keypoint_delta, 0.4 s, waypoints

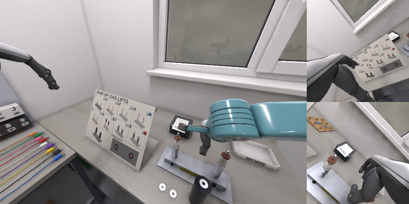R 182 323 256, 0 100 0, 44 0 90, 25, tips 17 19 107, 16 74 108, 6 43 74. L -305 103 229, 0 100 0, -21 0 -98, 96, tips 15 12 123, 21 -106 124, 4 -106 125. Base. Head 12 29. Camera 500, 0 48 88, 100 0 0

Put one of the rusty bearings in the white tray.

R565484468501500495500500505t500500500i501500500m500500500 L501499499
